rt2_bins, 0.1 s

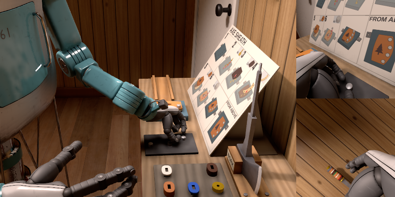R 416 -239 253, 45 89 9, 89 -45 5, 96, tips 15 -12 123, 21 106 124, 4 106 125. L 480 207 14, 53 -10 -84, -19 -98 0, 13, tips 17 -27 106, 17 -66 107, 6 -44 74. Base. Camera 584 -595 552, -22 86 -45, 97 25 -1

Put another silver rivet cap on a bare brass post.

0 128 128 128 128 128 128 0 128 128 128 128 128 128 128 128 128 129 128 126 128 128 128 220 128 128 128 128 128 128 128 128 128 128 128 128
